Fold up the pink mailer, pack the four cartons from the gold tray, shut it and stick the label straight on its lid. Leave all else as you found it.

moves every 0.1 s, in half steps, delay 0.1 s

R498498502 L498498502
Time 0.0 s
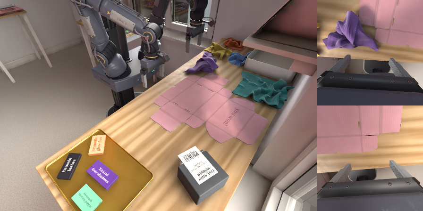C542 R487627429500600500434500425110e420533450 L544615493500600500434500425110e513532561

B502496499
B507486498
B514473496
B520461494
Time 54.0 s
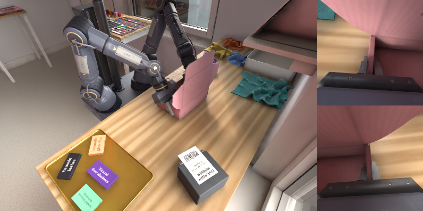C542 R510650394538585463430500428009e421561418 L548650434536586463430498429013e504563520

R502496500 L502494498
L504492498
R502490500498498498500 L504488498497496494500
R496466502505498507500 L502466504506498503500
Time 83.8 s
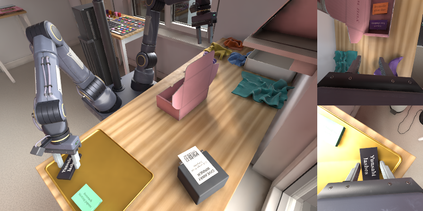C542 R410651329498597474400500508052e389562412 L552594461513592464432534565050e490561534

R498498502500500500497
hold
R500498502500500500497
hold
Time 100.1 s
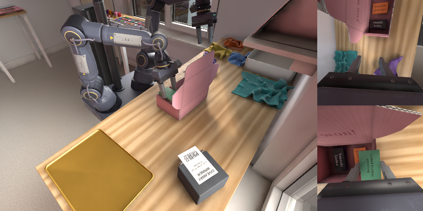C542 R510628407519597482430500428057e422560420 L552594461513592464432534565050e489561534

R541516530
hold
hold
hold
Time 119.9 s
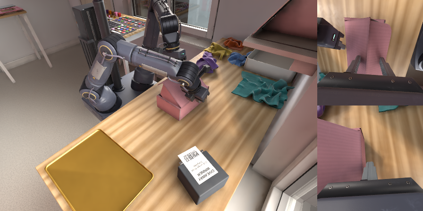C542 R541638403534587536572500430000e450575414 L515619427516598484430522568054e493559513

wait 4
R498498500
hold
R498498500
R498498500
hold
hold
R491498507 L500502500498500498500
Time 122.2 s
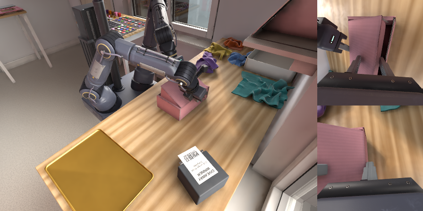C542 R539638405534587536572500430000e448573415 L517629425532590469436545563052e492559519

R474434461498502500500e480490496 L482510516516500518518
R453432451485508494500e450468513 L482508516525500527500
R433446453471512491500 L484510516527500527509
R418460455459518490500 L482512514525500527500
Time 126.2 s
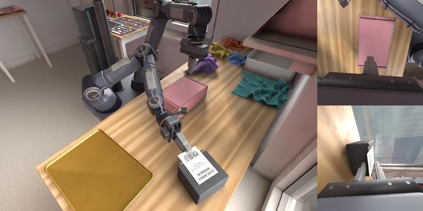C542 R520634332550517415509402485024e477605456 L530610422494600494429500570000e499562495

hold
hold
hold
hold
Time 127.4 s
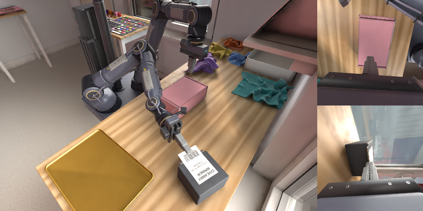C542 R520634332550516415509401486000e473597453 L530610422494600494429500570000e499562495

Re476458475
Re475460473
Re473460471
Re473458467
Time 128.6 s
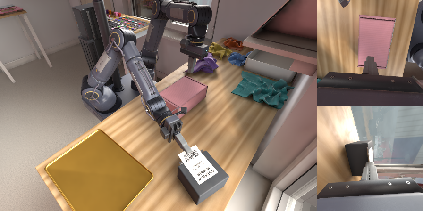C542 R520634332550516415509401486000e454574430 L530610422494600494429500570000e499562495

R498500502e458480441
R498490504e467484466
R495472510e472484497
R488436521502500500500e459472524
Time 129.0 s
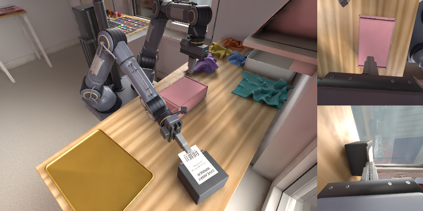C542 R520632332550517415509401485000e447570423 L530610421494600494429500570000e499562495

R482412536
R480416556500498500500
R484438579500496500500
R488466595500492500500
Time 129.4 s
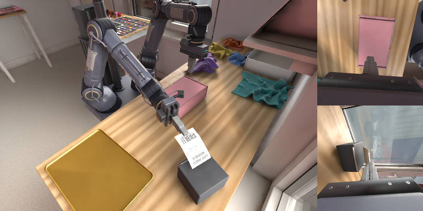C542 R516616344551518416509402485000e434563434 L530610422494600494429500570000e499562495

R491486604502490500500
R493496610502490500500
R495498610500490500500
R495500610500488502500
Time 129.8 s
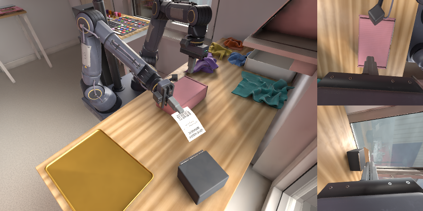C542 R515614363557519420511402485000e425559440 L530610422494600494429500570000e499562495

R495500610502488502500
R495498610502488500500
R495498610502488500500
R495498608500488500500
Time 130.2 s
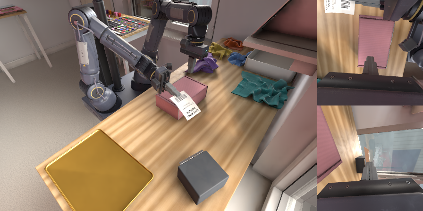C542 R514614387564520425513402485000e415558446 L530610422494600494429500570000e499562495

R495498610500488502500
R495498610502490502500
R495504606502494500500
R494524592
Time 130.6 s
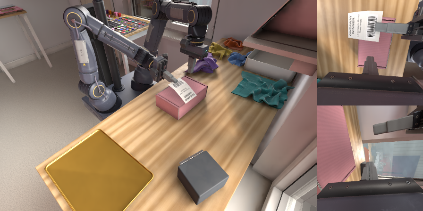C542 R513614413569521431515402485000e408558452 L530610422494600494429500570000e499562495

R497538572
R498528538
R499508512
hold
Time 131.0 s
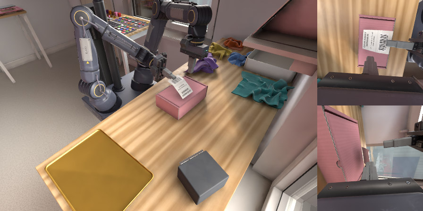C542 R513620422569521431515402485000e410559459 L530610422494600494429500570000e499562495

hold
R498510502 L485528468
R496522502 L472560439500500498500
R496528500 L472586439502500498500
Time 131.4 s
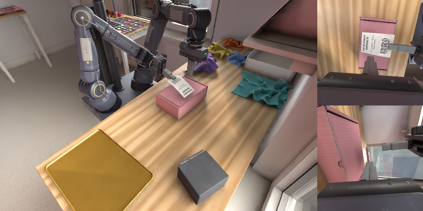C542 R513622422569521431515402485000e411560460 L527616415494600494429500570000e499564490

R494526501 L480590460502500498500
R493524505 L492560485
R493526505
R493526505 L498498500
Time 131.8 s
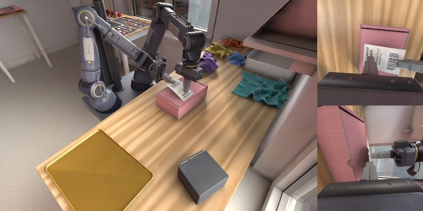C542 R512628423569521431515402485000e414561463 L525629410495600495429500570000e500565486

R493524505 L498500500
R496514504 L498516500
L498530502
L498532502
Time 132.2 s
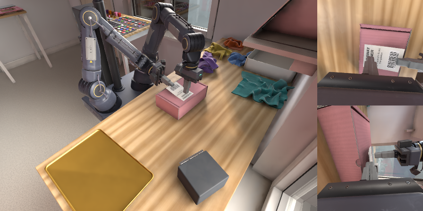C542 R511631424569521431515402485000e416562466 L525632410495600495429500570000e500565486

L498522500
L498510500
R498500502
hold
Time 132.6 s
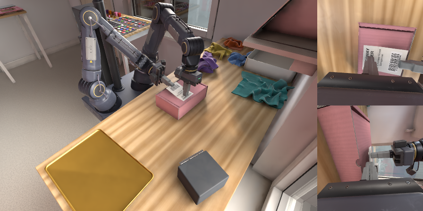C542 R511631424569521431515402485000e417562466 L525634410495600495429500570000e500565485

hold
R498494502500498500512
R498490502
hold
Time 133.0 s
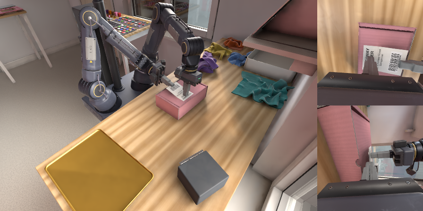C542 R511631424569521431515402485000e416562465 L525634410495600495429500570000e500565485

R496494504500500500500
R489494511504500502500
R482494518505500507500
R480494520507500509500
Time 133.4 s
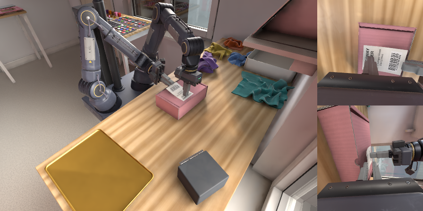C542 R509630425569524432517403483012e413561463 L525634410495600495429500570000e500565485

R476492514507500507500 L498506500500500500500
R457478489504500502500 L496492504
R437464463498500498528 L489478509
R433452449495500493500 L471478527
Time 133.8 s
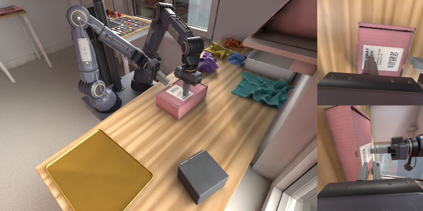C542 R501626424568528433520404481012e403558453 L524633411495600495429500570000e500565486

R435444445493500493500 L455490542
R445436446493500493500 L466514533
R453432447495500493500 L487530513
R457430445495502493500 L498524502
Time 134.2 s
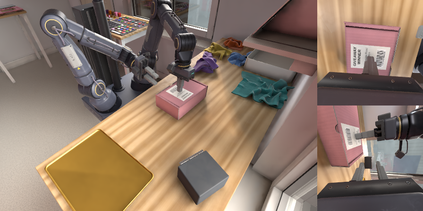C542 R489613412570521432515402485040e387559427 L518635417495600495429500570000e498562493

R457434447495502493500 L498506502
R473456465494502495500 L496490504
L491476509
R498494502 L473474529
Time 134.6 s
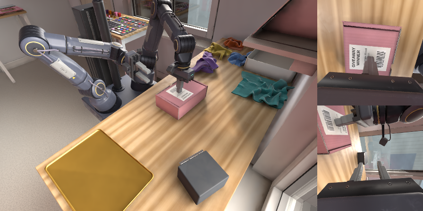C542 R484604405570518431513402488040e379565410 L517633417495600495429500570000e497562494

R498498504 L457490546
L464516534
L487532513
L498526502
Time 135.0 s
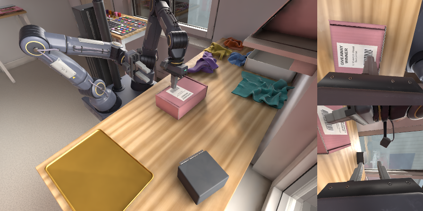C542 R484604405570517431512401488040e379565410 L511635423495600495429500570000e496560501

hold
hold
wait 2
R502498502
R502498504
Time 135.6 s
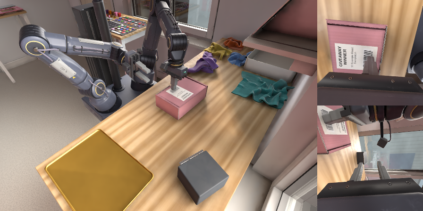C542 R484604405570517431512401488040e380565410 L511635423496600495429501570000e496560501

hold
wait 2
L500494502500500500500
L500476502498500498540
L507446507497500494540
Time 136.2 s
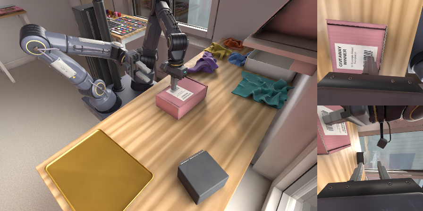C542 R484604405570517431512402488040e380564410 L512634423496600495429501570000e496560501

L515424512497500490540
L528418519495500489540
L539426526495500489540
L547432533495498489540
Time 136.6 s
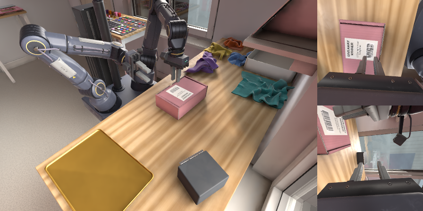C542 R484604405570517431512401488040e380564410 L515621425502600492429507570026e495560506

L547436533495498489529
L549434533495500487500
L547438533497500490500
L530460521499500494500
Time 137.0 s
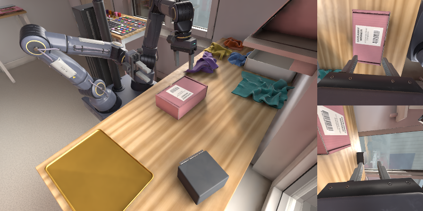C542 R484604405570517431512401488040e380564410 L526606433511599488430516569070e495559513

hold
hold
hold
hold
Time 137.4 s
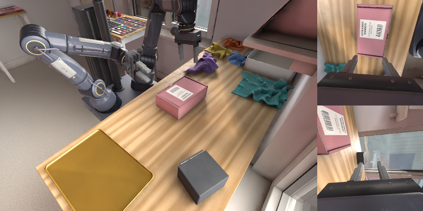C542 R484604405570517431512402488040e380564410 L529603434512599488430517569070e495559513

hold
hold
hold
hold
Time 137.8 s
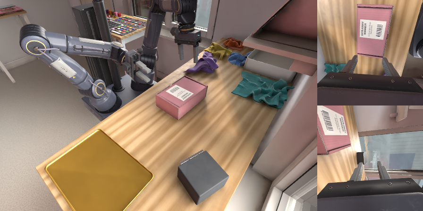C542 R484604405570517431512402488040e380564410 L529603434512599488430517569070e495559513

hold
hold
hold
hold
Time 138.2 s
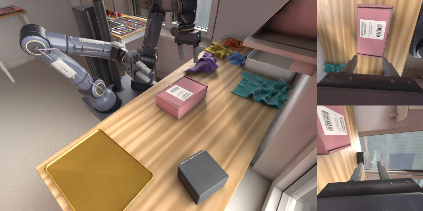C542 R484604405570517431512402488040e380564410 L529603434512599488430517569070e495559513

done
